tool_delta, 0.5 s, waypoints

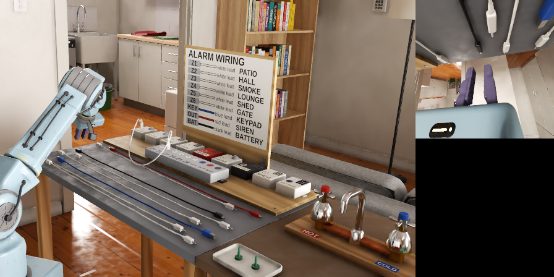R -452 495 1675, -36 86 35, -68 1 -73, 17. Base. Camera 1344, 1 28 96, 100 -4 0

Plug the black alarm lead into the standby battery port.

R519501554509500516500 B500500500
